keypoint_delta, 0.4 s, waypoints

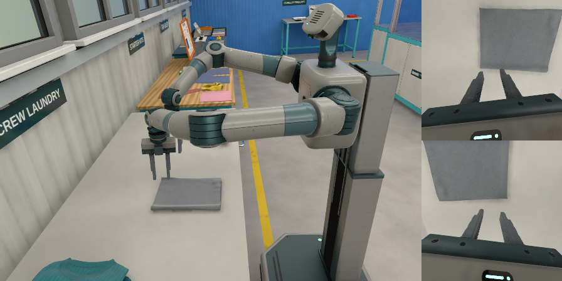R -217 670 1238, -7 100 0, -97 -7 22, 45. L -246 671 1020, -7 100 1, 99 7 13, 45. Base. Camera 1632, -3 46 89, 100 6 0

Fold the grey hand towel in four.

R499501501500500499500500499 L499501500501500501501500501 B539516502
